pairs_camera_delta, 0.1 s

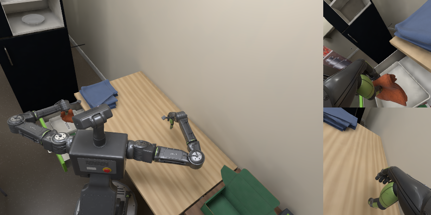R 62 117 1608, -13 69 72, -15 -73 67, 57, tips 15 10 125, 21 83 125, 4 83 125, -12 84 121, -27 86 109. L -734 31 1695, -18 62 76, 54 71 -45, 7, tips 10 -26 124, 22 -47 125, 4 -49 126, -13 -49 122, -28 -87 110. Base. Camera 2217, 14 -68 -72

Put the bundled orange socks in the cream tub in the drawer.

R: position x=+0 y=+0 z=+0 grip=-1 thumb thumb_x=+0 thumb_y=-1 thumb_z=+0 middle middle_x=+0 middle_y=+0 middle_z=+0 ring ring_x=+0 ring_y=+0 ring_z=+0 little little_x=+0 little_y=+0 little_z=+0 | L: position x=-14 y=+1 z=+19 rotation rx=+1.1 ry=-1.6 rz=-1.0 grip=-7 thumb thumb_x=+9 thumb_y=-39 thumb_z=-17 index index_x=-4 index_y=+20 index_z=-11 middle middle_x=+1 middle_y=+13 middle_z=-7 ring ring_x=+0 ring_y=+1 ring_z=-1 little little_x=+0 little_y=+1 little_z=+0
